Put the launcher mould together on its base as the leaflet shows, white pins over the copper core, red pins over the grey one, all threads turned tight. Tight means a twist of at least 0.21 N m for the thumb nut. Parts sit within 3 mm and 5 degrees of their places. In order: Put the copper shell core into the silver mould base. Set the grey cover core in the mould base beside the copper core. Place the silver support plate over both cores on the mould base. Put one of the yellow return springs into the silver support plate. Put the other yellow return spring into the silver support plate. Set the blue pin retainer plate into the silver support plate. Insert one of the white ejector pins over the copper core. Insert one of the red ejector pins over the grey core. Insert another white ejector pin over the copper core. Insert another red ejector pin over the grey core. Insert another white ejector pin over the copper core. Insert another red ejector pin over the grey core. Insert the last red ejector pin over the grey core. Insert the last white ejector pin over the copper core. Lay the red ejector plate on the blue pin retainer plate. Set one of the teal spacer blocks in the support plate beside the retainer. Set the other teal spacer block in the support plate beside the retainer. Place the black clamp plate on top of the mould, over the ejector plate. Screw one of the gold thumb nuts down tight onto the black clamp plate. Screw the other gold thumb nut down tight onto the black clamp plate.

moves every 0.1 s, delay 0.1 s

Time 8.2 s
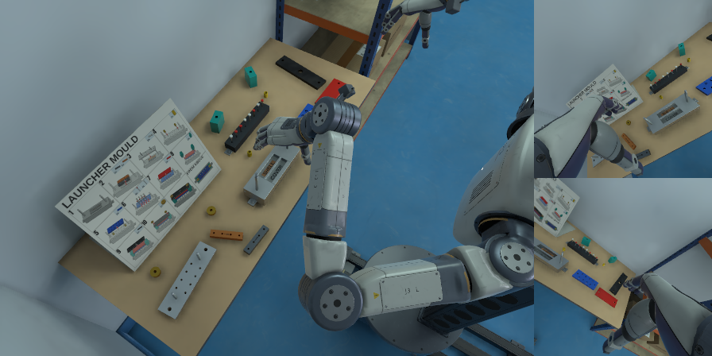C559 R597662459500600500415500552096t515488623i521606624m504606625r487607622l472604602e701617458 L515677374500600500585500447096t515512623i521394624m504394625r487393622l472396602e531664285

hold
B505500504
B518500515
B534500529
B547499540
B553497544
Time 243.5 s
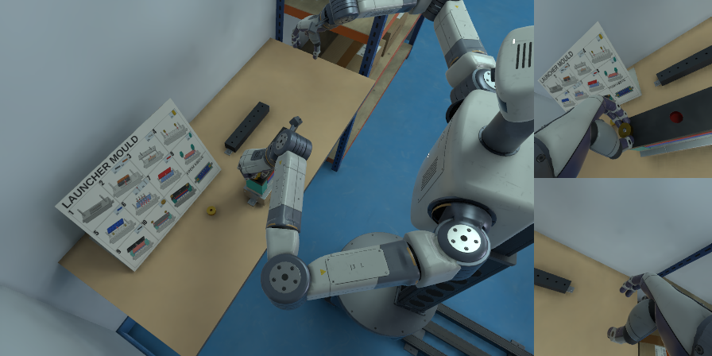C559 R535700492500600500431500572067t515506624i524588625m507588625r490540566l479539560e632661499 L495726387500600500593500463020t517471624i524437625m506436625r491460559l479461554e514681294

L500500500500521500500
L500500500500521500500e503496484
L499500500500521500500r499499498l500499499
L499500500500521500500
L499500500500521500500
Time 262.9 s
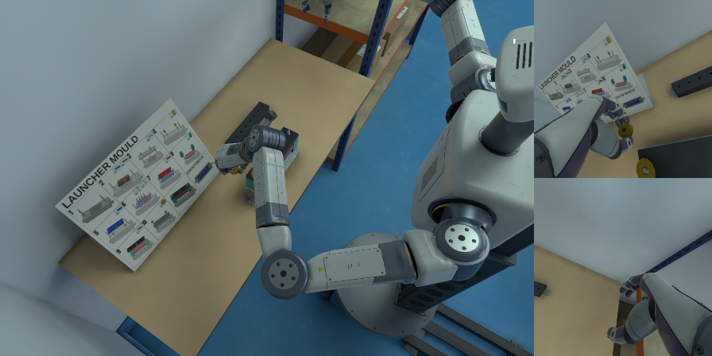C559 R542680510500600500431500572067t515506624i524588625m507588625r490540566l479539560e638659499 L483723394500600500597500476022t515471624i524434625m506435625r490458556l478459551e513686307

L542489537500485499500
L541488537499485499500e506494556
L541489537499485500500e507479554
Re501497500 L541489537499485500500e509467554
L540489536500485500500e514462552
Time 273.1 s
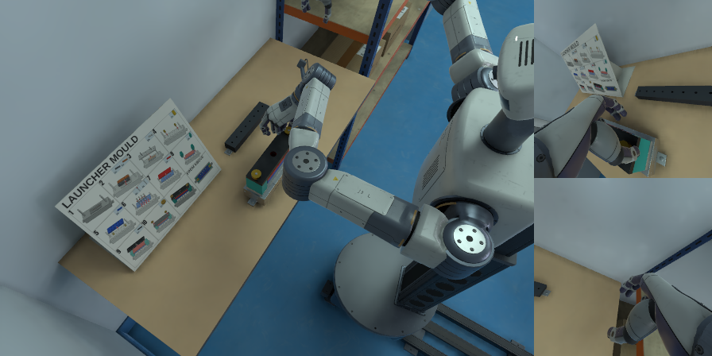C559 R542680510500600500431500572067t515506624i524588625m507588625r490540566l479539560e639656498 L513726430500600500597500523059t518491624i524416625m506416625r490460566l478460559e524671354

L501500499
L506500493t498499500
L509500486e494498490
Re499501500 L506500481t496500500e492497485
L498500478t494499500e490497482
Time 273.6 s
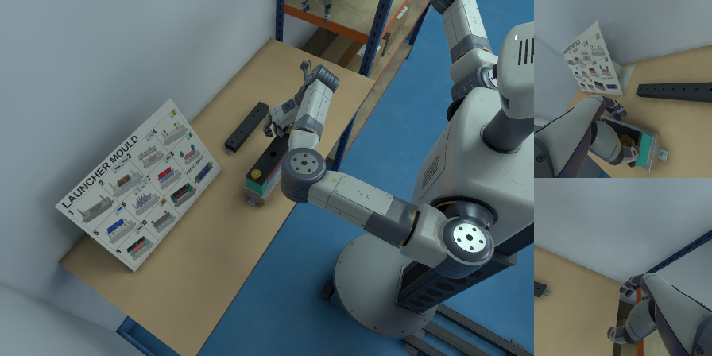C559 R542680511500600500431500572067t515506624i524588625m507588625r490540566l479539560e639656498 L515726427500600500597500523060t519492625i524416625m506416625r490460566l478460559e523671352

L487500482t493496499
L480499490t494493499
L478500502t497492500
L482500512t502492500
L492500520t505494501
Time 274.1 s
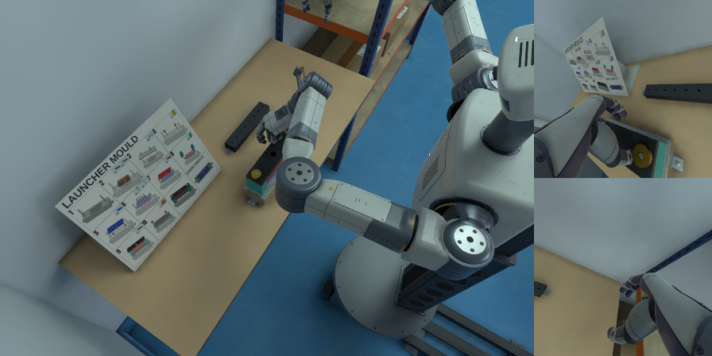C559 R542680510500600500431500572067t515506624i524588625m507588625r490540566l479539560e638657498 L508726423501600500597499523056t507488624i524416625m506416625r490460566l478460559e521671347

L503500522t507498501
L513500517t508502501
L521500511500499500500t506496500i500506500m500506500
L526501502500492500500t502502500i500501500m500501500
L527501497500485500500t499498500i499504500m500503500r500500499l501500499e509501515
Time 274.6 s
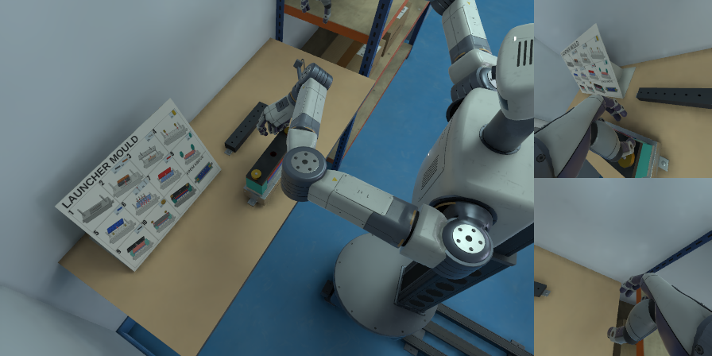C559 R542680510500600500431500572067t515506624i524588625m507588625r490540566l479539560e638657498 L511726430501600500597499525040t518475623i524419625m506419625r490460566l478460559e524671353

L522501495500481500500t497495499i499506499m500505499r500500497l500500497e509503513
L516500496500480500500t496491498i499508499m500507498l501500497
L509500496499480500500t496491498i500506500m500506499r500500497
L506500496499482500500t496492499i500505500m500505500r500500497l501499498
L503500496499488500500t495493499i500504500m500504500r500500497l500500498e505499506
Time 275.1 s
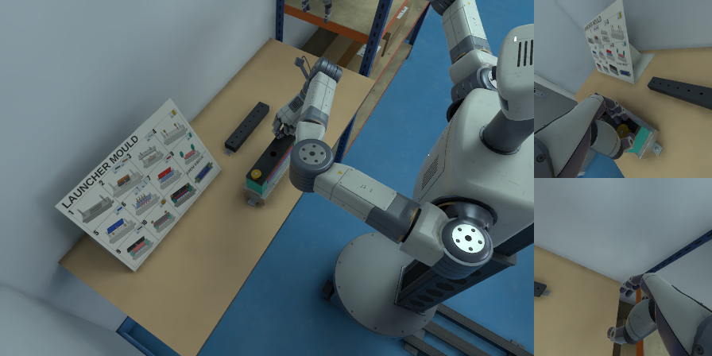C559 R542680510500600500431500572067t515506624i524588625m507588625r490540566l479539560e638657498 L520726429500600500584500554027t521469622i523427625m506426624r490460563l479460556e528673360

Lt493511502i501500500m500501501r500500502l500500503
L500500497t492514502l500500503
Lt491514501l500500503
Lt497506500r500500502l500500502
Lt501493500i500503501m500504501r500500502l500501502
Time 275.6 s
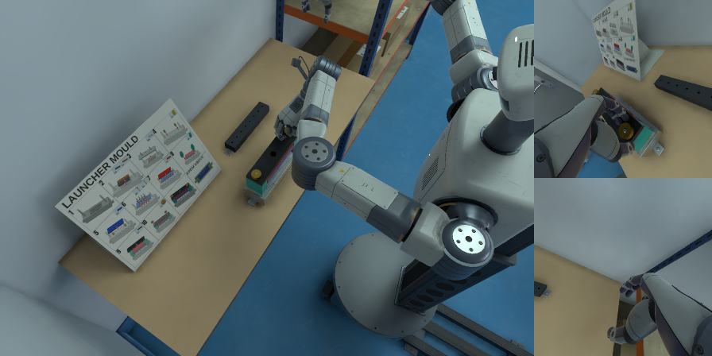C559 R542680510500600500431500572067t515506624i524588625m507588625r490540566l479539560e638657498 L520726427500600500580500561039t513482624i524428625m506428625r490460564l479460559e530673362

Lt502493500
Lt502493500i500504500m500505500
Lt501495500i500506500m500506500
Lt501495500i500506500m500506500
Lt501500500i500505500m500505500
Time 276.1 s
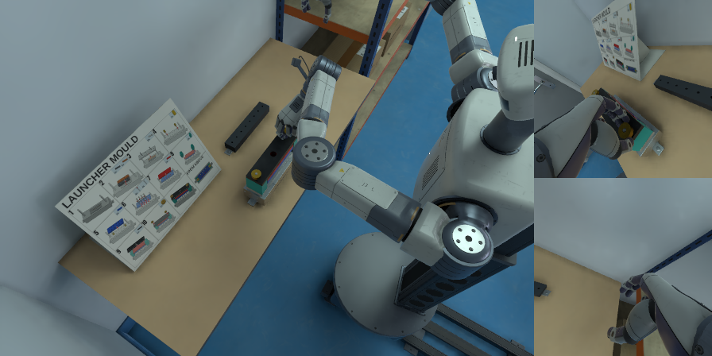C559 R542680510500600500431500572067t515506624i524588625m507588625r490540566l479539560e639657498 L520726428500600500580500560024t515474625i524434626m506435626r490460566l479461560e530673362

Lt500498499i499502499m500502499
Lt501487497i499506498m500506497r500499499l500500498
Lt502475492i498511496m500511495r500500497l501500497
Lt504469488i498515495m499514493
Lt504470489r500500497l501499497
Lm499515494r500500497
L500499500501504500500m500514494r500500497l500500498
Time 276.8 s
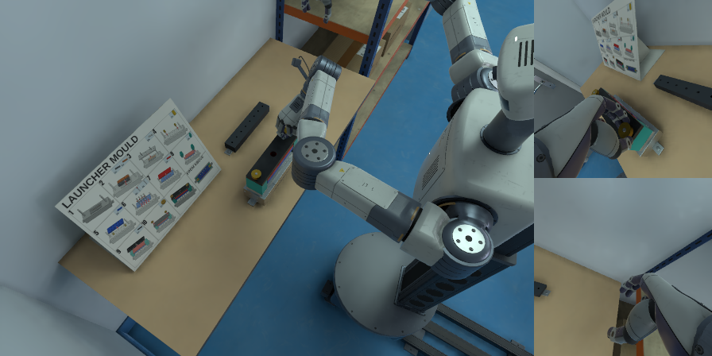C559 R542680510500600500431500572067t515506624i524588625m507588625r490540566l479539560e639657498 L520726428500600500580500560020t514471624i524436625m506436625r490460563l479461557e530673362

L500499500501512500500r500500497l500500498
L500499500500518500500
L500500500500521500500i497515495r500499497l500499498
L500500501500521500500
L500499500500521500500
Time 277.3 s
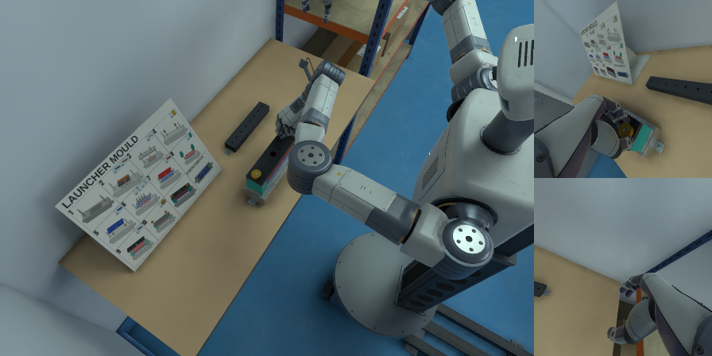C559 R542680510500600500431500572067t515506624i524588625m507588625r490540566l479539560e639657498 L520726427500600500591500542020t515471624i524436625m506437625r491460559l479460553e527672357

L500499501500521500500i498516495r499499499l500499498
L500500501500521500500e490492485
L500500501500521500500
L500500501500521500500t501471489r500499499
L500500501500521499500
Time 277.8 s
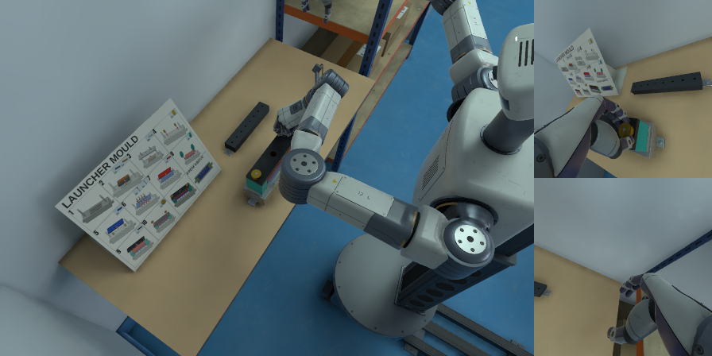C559 R542680510500600500431500572067t515506624i524588625m507588625r490540566l479539560e639657498 L520726427500600500600500504020t517471624i524435626m506437625r490458557l478459551e521669348

L500500501500521499500
L500500501500521500500
L501500501500522500500t498471489m500512495r500499499
L501500502500519500500e494496485
L501499502500513500500t494471488m500510495
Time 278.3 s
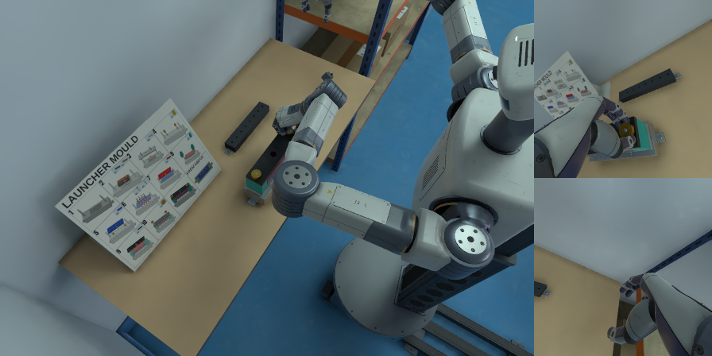C559 R542680510500600500431500572067t515506624i524588625m507588625r490540566l479539560e639657498 L520726427500600499595500468019t521471624i524435626m505439625r490457556l478459551e517668340

L501500502500509500500
L501500502501508499500t493472489
L500500501501508499500
L500500501500508500500t493472489m501512495
L500499502500507500500
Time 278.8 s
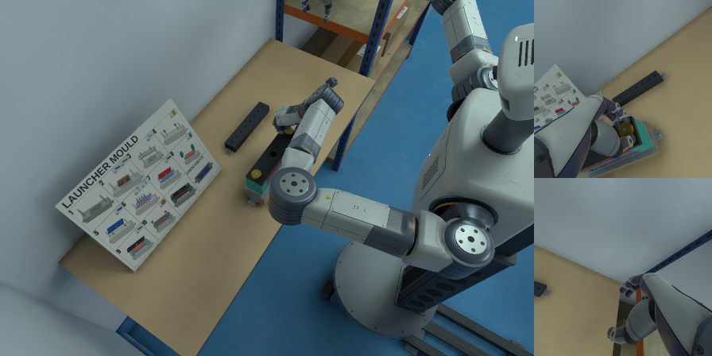C559 R542680510500600500431500572067t515506624i524588625m507588625r490540566l479539560e639657498 L520726427500600500589500455019t519471624i524435626m504438625r490457556l478459551e516668337

L500499502500507500500
L501500501500507500500t491472489m501511495
L501500501500508500500
L500500501500508500500
L500500501500508499500
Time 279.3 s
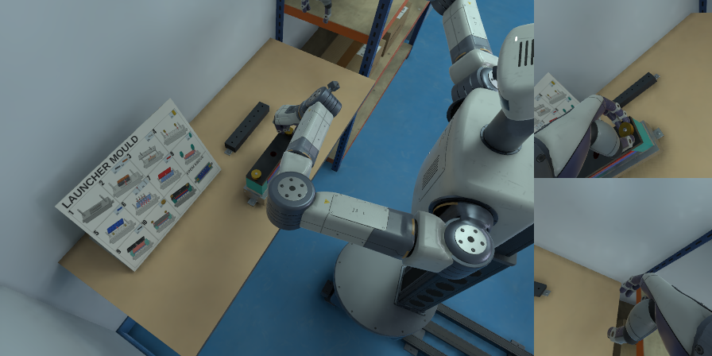C559 R542680510500600500431500572067t515506624i524588625m507588625r490540566l479539560e639657498 L520726427500600499583500445019t518471624i524435626m505438625r490457556l478459551e516668334

L501500501500507499500
L500500501500498500500t491472488
hold
hold
L500500501500500500500
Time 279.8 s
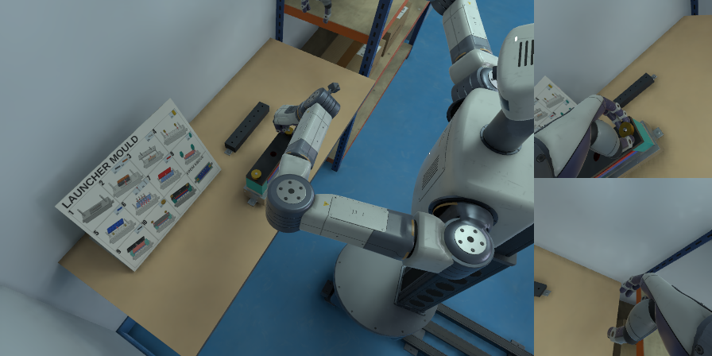C559 R542680510500600500431500572067t515506624i524588625m507588625r490540566l479539560e639657498 L520726427500600499582500442019t517471624i524435626m505438625r490457556l478459551e515668333

Lt491472488
L500500501500503500500
L500499502500508500500
L500499502500509500500
hold
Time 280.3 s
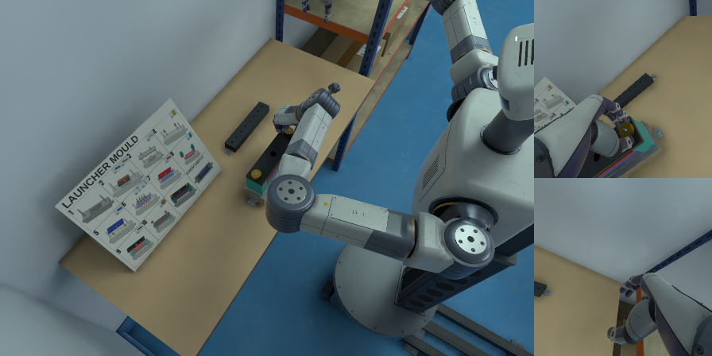C559 R542680510500600500431500572067t515506624i524588625m507588625r490540566l479539560e639657498 L520726427500600499579500438019t516471624i524435626m505439625r490457556l478459551e515668332

Lt494485496i499508498m501505498
Lt500499500i500501500m500499500
Lt500502500i500498500m500498500
Lt499503500i500496500m500495500
Lt498509499i500490499m500488500r500501502l500501501
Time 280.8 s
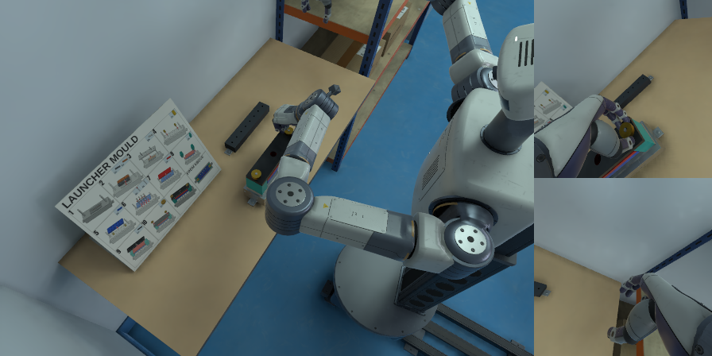C559 R542680510500600500431500572067t515506624i524588625m507588625r490540566l479539560e639657498 L520726427499600500577500436023t517474625i524434626m504437625r490457556l478459551e515668332

Lt498509499m501488499r500503503l500502505
Lt499506500i500495500m501492500r500502506
Lt500501500m501498500r500501504
Ll501500502
Lm501501500r500500502l501500502
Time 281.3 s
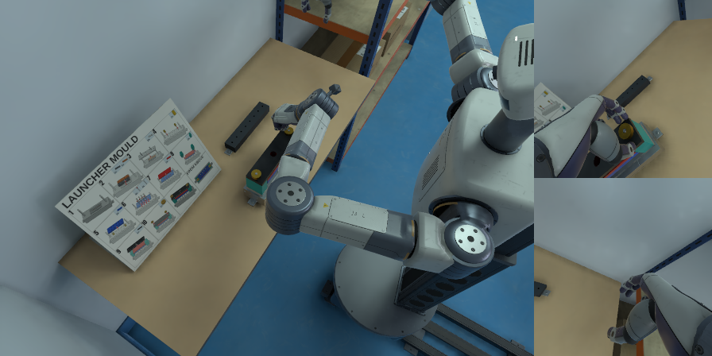C559 R542680510500600500431500572067t515506624i524588625m507588625r490540566l479539560e639657498 L520726428500600500577500436042t515482624i524425626m506425625r490460561l478461556e515668332

hold
Lr500500502l500500502
Lr500500502l500500502
L500499500t500506500i500494499m500493500r500500502
L500494499t500516500i500484499m500484500r500500502
L499487497i500485500r500500502
L497476490m500491500
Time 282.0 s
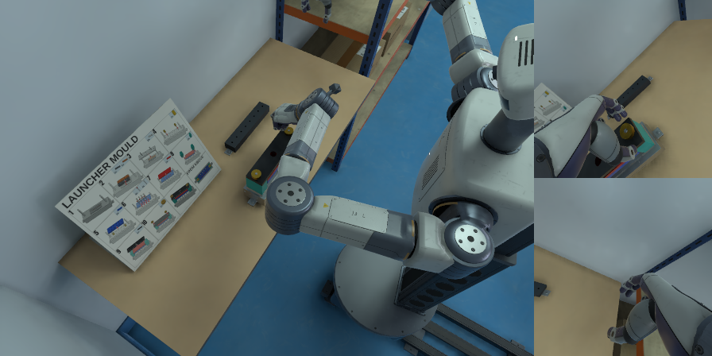C559 R542680510500600500431500572067t515506624i524588625m507588625r490540566l479539560e639657498 L520723427500600500577500436067t515494624i524412625m506412625r490460565l479461559e515667331

L494468481t500503500e496481479
L491464470e495476467
L489464463
L489467462
L490471466
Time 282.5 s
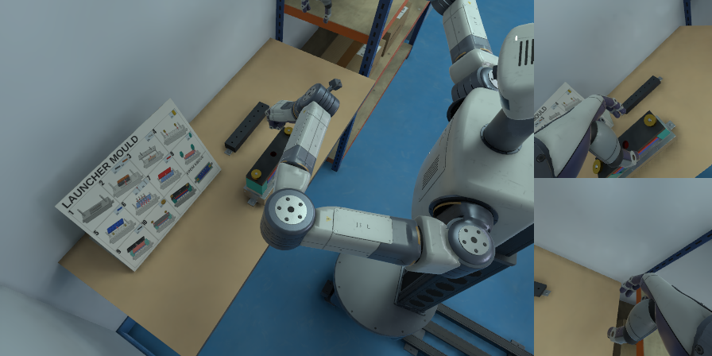C559 R542680510500600500431500572067t515506624i524588625m507588625r490540566l479539560e639657498 L516707413499600500577501436073t515497624i524409626m506410625r490460566l479461559e513658316

L492479475499501499500
L496486485
L498494493
hold
hold
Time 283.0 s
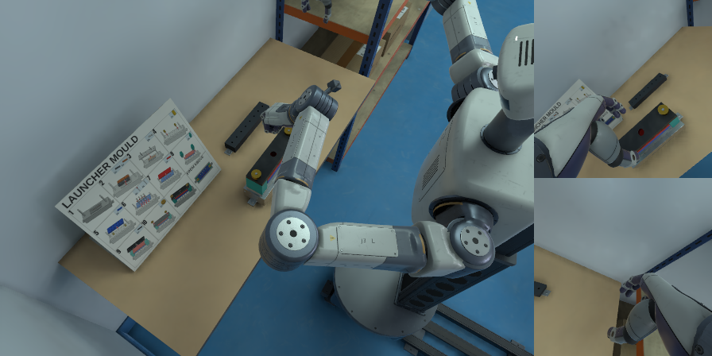C559 R542680510500600500431500572067t515506624i524588625m507588625r490540566l479539560e639657498 L514700405500600499576499435073t515497624i524409626m506410625r490460566l479461559e513655308

hold
hold
hold
hold
hold
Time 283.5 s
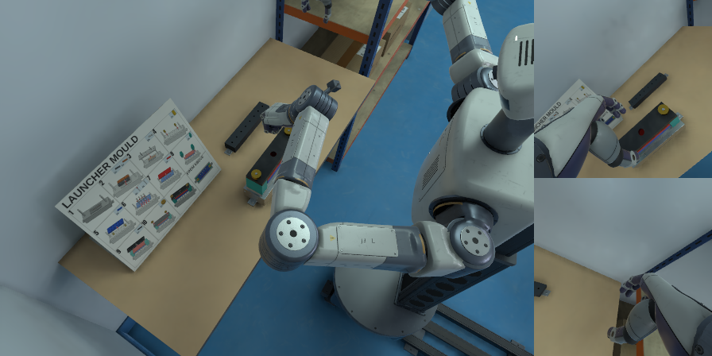C559 R542680510500600500431500572067t515506624i524588625m507588625r490540566l479539560e639657498 L514700405500600499576499435073t515497624i524409626m506410625r490460566l479461559e513655308

hold
hold
hold
hold
hold
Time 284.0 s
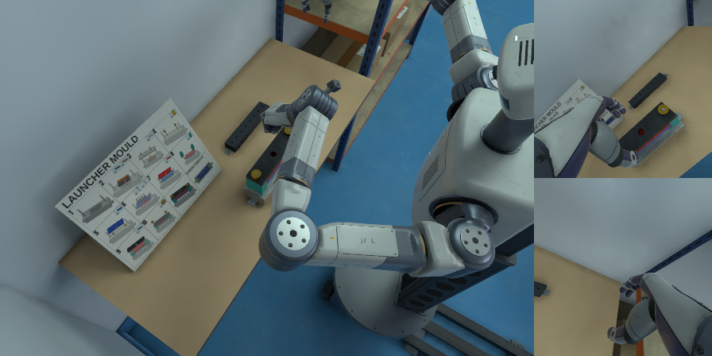C559 R542680510500600500431500572067t515506624i524588625m507588625r490540566l479539560e639657498 L514700405500600499576499435073t515497624i524409626m506410625r490460566l479461559e513655308

done
